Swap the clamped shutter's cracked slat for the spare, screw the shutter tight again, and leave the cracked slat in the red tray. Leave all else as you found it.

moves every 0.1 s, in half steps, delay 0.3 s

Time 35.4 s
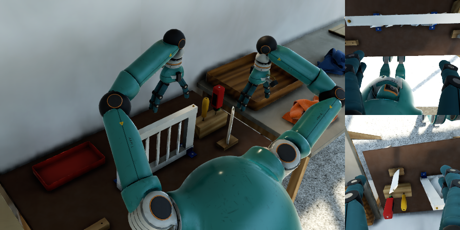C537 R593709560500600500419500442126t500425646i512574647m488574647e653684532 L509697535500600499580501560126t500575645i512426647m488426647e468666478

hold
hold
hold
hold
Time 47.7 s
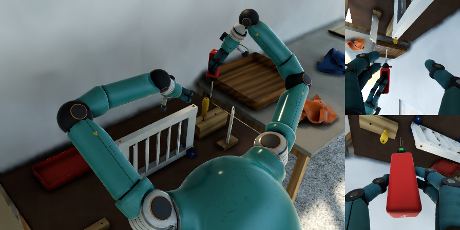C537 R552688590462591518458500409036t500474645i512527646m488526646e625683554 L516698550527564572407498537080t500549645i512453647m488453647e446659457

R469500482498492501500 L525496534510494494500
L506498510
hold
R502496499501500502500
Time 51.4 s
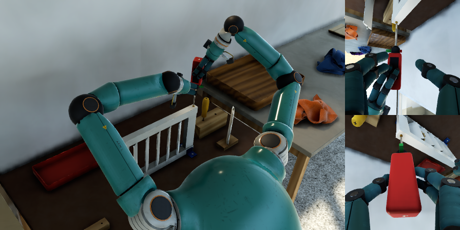C537 R536692581456589511473499404036t500474645i512526646m488526646e620685557 L519697555527558577406497535044t500530645i512469646m488469646e448658459

L402520431477518513500
R498524504 L401522430475518514500
L402520431476520515500t500501500
R498524504 L402520431478520514500
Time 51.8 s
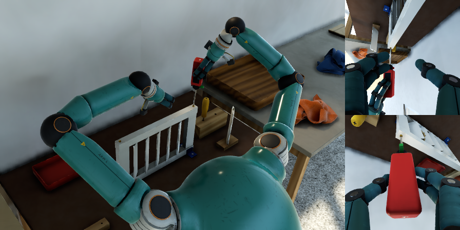C537 R537692580455588512472499404036t500474645i512526646m488526646e621686557 L498701539529571564412494548046t500532645i512469646m488469646e434664443

R498522504 L402520431477518513500e482514444
L402520431477518513500
L401520433478520514500
R498522504 L405520434478518514500
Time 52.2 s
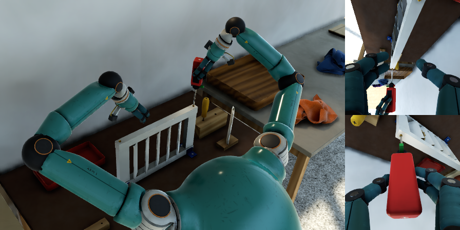C537 R537692580454588512472499404035t500474645i512527646m488527646e621686557 L476706522529583547421494560048t500533646i512468646m488468646e426670430

L420516445481516512500
L437512459485512510500
R498522504 L463508476490506506500
L488504495
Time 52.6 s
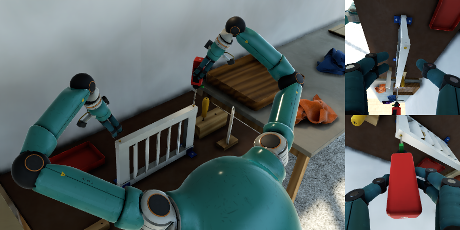C537 R537692580455588512472499404035t500474645i512527646m488527646e621686557 L455710506526592529430497571048t500533646i512468646m488468646e423673419

hold
R495522504
hold
hold
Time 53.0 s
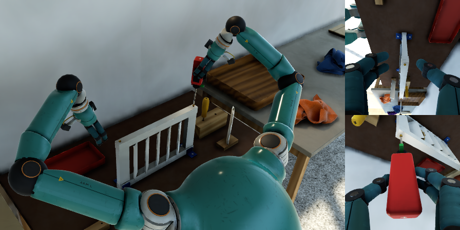C537 R537691580455588512472499404035t500474645i512527646m488527646e621685557 L447712500523595521434499575048t500533646i512468646m488468646e422675416

R498522504
hold
hold
hold
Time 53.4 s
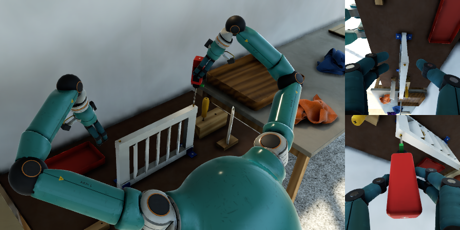C537 R537691580455588512472499404035t500474645i512527646m488527646e620685557 L447712500523595521434499575048t500533646i512468646m488468646e422675416

R497524505
hold
hold
hold
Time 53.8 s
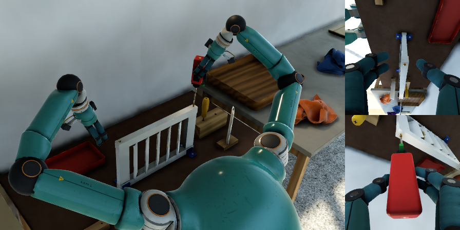C537 R537690580455588512472499404035t500474645i512527646m488527646e620685557 L447712500523595521434499575048t500533646i512468646m488468646e422675416

hold
hold
L498502504
hold
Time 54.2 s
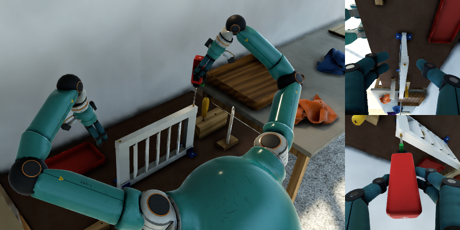C537 R537690580454588512472499404035t500474645i512527646m488527646e620685557 L447712500523595521434499575048t500533646i512468646m488468646e422675416

hold
L498500504
hold
hold
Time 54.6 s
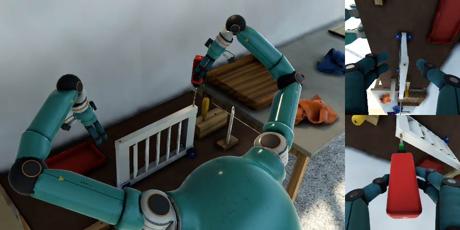C537 R537690580454588512472499404035t500474645i512527646m488527646e620685557 L447712500523595521434499575048t500533646i512468646m488468646e422675417

hold
hold
hold
hold
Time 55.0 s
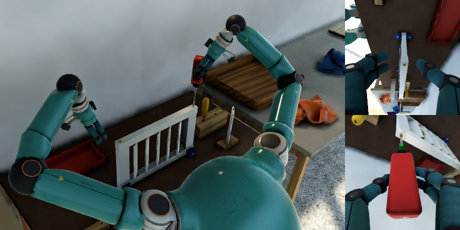C537 R537690580454588512472499404035t500474645i512527646m488527646e620685557 L447712500523595521434499575048t500533646i512468646m488468646e422675417

hold
R498514504
R497500503
R494482502
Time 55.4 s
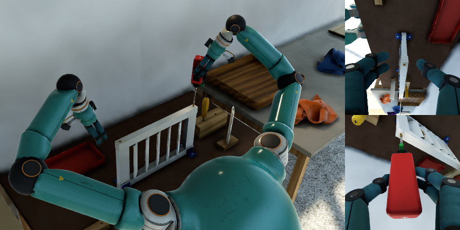C537 R537690580454588512472499404035t500474645i512527646m488527646e620685557 L447712500523595521434499575048t500533646i512468646m488468646e422675417

R492468497
R476466479500496500500
R456476459500494500500
R436490445500492500500
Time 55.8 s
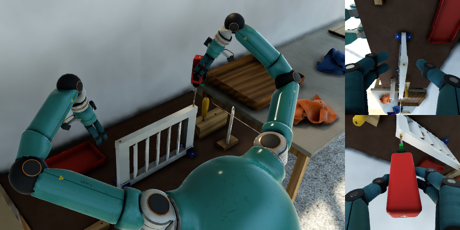C537 R536689581456589511473499404036t500474645i512527646m488527646e618684557 L446712501523595521434499575048t500533646i512468646m488468646e422675417

R426500437500492500500
R422504433499492498500 L500502500
R422504433499490498500e436486503
R422504433500490500500
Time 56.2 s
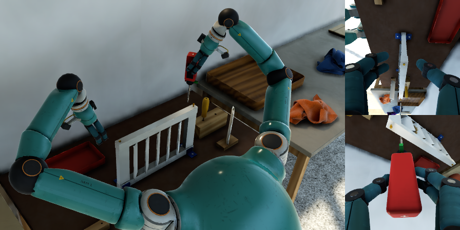C537 R528683573456589510476499403036t500474645i512527646m488527646e609681559 L447712501523595521434499575048t500533646i512468646m488468646e422675417

R422504433502490499500
R421504431502490499500
R419504432500490500500
R422502433500490500500
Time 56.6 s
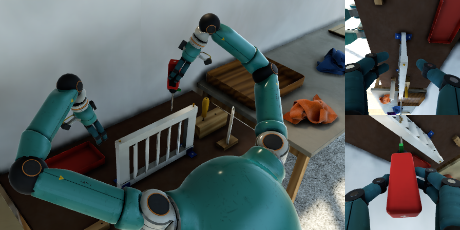C537 R510685558456590506483499401036t500474645i512527646m488527646e594679560 L447712501523595521434499575048t500533646i512468646m488468646e422675417

R422502433500492500500
R422502433500492500500
R422504433500490500500
R422504433500490500500
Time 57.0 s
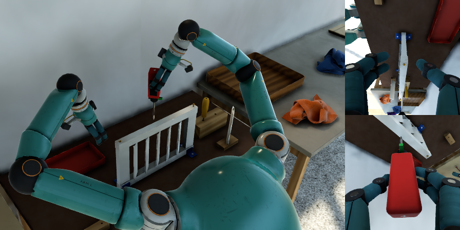C537 R493686543457590504490500400036t500474645i512527646m488527646e577676558 L447712501523595521434499575048t500533646i512468646m488468646e422675417

R425502436500490500500
R434502443500492500500
R450502456500494500500
R475500477
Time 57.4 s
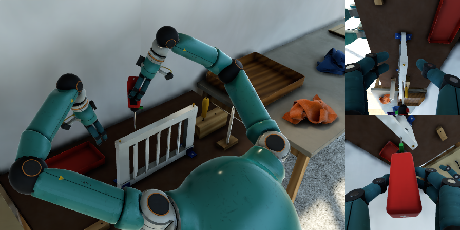C537 R476687528458591501497500400036t500474645i512527646m488527646e560673551 L446712501523595521434499575048t500533646i512468646m488468646e422675417

hold
R501498502
hold
hold
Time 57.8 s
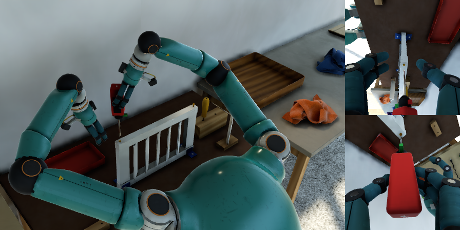C537 R465687519458591499502500400036t500474645i512527646m488527646e549672544 L446712501523595521434499575048t500533646i512468646m488468646e422675417

hold
hold
R500500500
hold
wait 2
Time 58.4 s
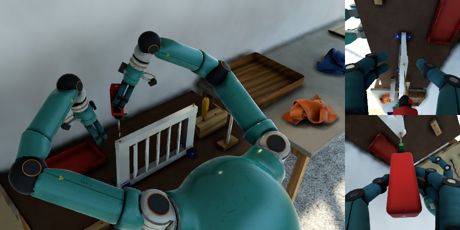C537 R465687519458591499502500400036t500474645i512527646m488527646e549672544 L447712501523595521434499575048t500533646i512468646m488468646e422675417

R507508505498500504500
R512516508498500507500
R511516506497500505500
R504512499
R500512497
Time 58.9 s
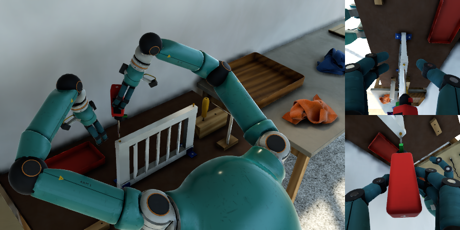C537 R465689519456590499502499400036t500474645i512527646m488527646e550673545 L446712501523595521434499575048t500533646i512468646m488468646e422675417

R500512500
R501512502
R500514500
R500520500
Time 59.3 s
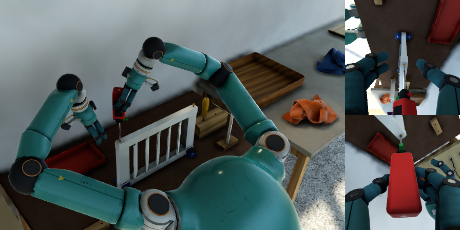C537 R466692520455589498502498400036t500474645i512527646m488527646e553676548 L446712501523595521434499575048t500533646i512468646m488468646e422675417

R498524501500500497500
hold
hold
hold
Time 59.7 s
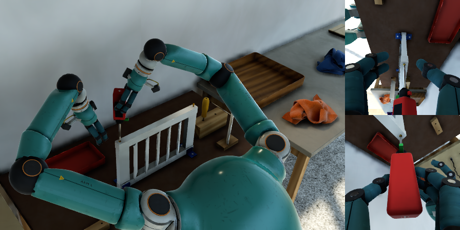C537 R467692519453588498502498400036t500474645i512527646m488527646e553677549 L447712501523595521434499575048t500533646i512468646m488468646e422675417

R497522503
hold
R496522501
R496522501
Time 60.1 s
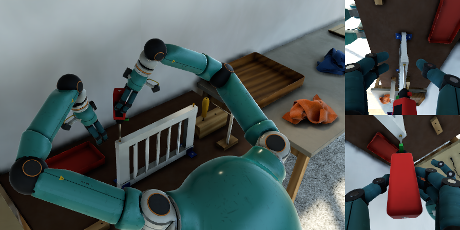C537 R467692519453588498502498400035t500474644i512527646m488527646e553677549 L447712500523595521434499575048t500533646i512468646m488468646e422675417

R497522503
R497522503
R497522503
R496522501
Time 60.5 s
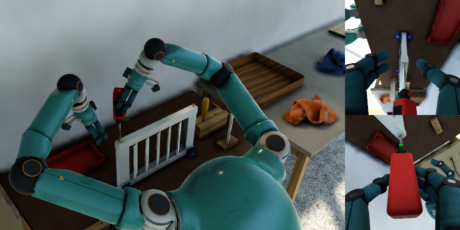C537 R466692519453588498502498400035t500474644i512527646m488527646e553676549 L447712500523595521434499575048t500533646i512468646m488468646e422675417

R496522501
R497522503
R497522503
R497522503
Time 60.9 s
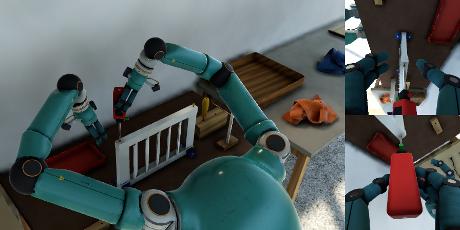C537 R467691519453588498502498400035t500474644i512527646m488527646e553676549 L447712501523595521434499575048t500533646i512468646m488468646e422675417

R496522501
R496522501
R497522503
R497522503
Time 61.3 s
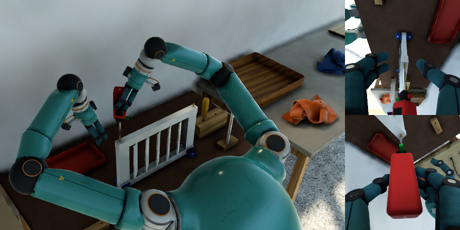C537 R467691519453588498502498400035t500474644i512527646m488527646e553676549 L447712500523595521434499575048t500533646i512468646m488468646e422675417

hold
R496522501
hold
hold
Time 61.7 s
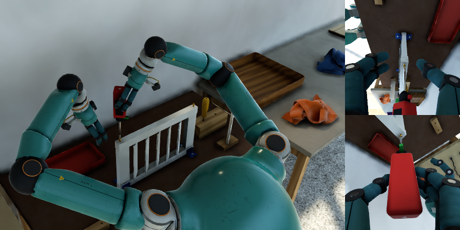C537 R467690519453588498502498400035t500474644i512527646m488527646e553676549 L447712500523595521434499575048t500533646i512468646m488468646e422675417

hold
hold
hold
hold
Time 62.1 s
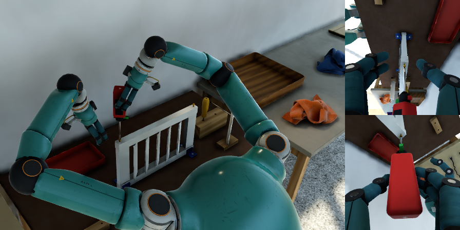C537 R467690519453588498502498400035t500474644i512527646m488527646e553675548 L447712500523595521434499575048t500533646i512468646m488468646e422675417

hold
hold
hold
hold
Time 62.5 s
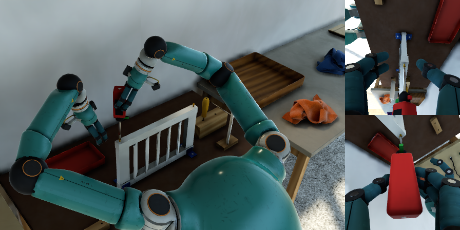C537 R467690519453588498502498400035t500474644i512527646m488527646e553675548 L447712500523595521434499575048t500533646i512468646m488468646e422675417

hold
hold
hold
R497512503
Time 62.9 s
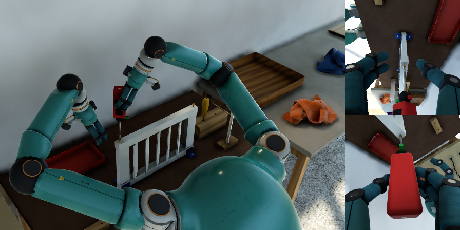C537 R467690519453588498502498400035t500474644i512527646m488527646e553675548 L447712500523595521434499575048t500533646i512468646m488468646e422675417

R497498503
R498480504
R507464508
R528464526500506500500
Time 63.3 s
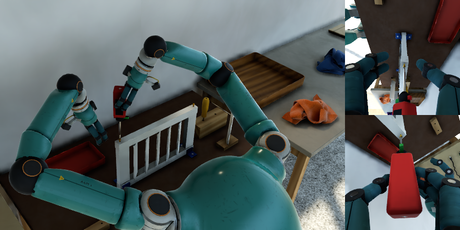C537 R467690520454589498502498400036t500474645i512527646m488527646e553675548 L447712501523595521434499575048t500533646i512468646m488468646e422675417

R549476547500512500500
R565488565500514500500
R573496574500514500500
R577500579500516500500
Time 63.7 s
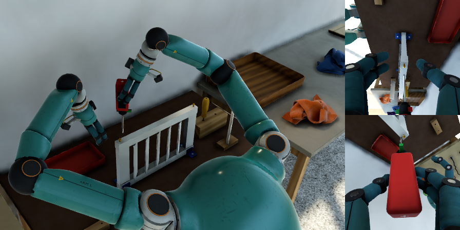C537 R470684524455589499499498400036t500474645i512527646m488527646e554672547 L446712500523595521434499575048t500533646i512468646m488468646e422675417

R576498577502516499500
R575500576500516497500
R575500576499516498500
R576500577499516498500
